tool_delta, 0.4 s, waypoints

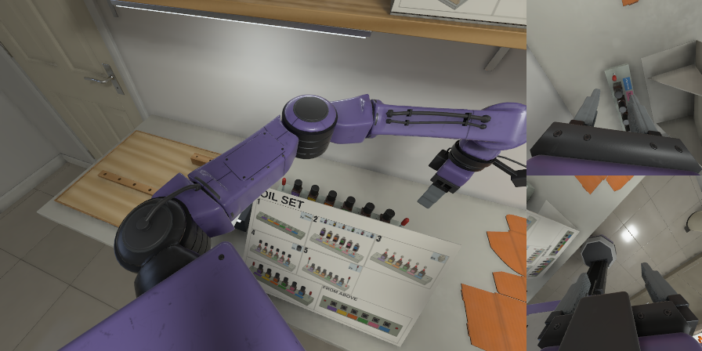R 375 298 -144, 0 100 0, 60 0 -80, 94. L 415 457 321, 0 100 0, -76 0 -65, 50. Base. Head 53 50. Camera 1539, 0 77 64, 100 0 0

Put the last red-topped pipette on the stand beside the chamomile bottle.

done
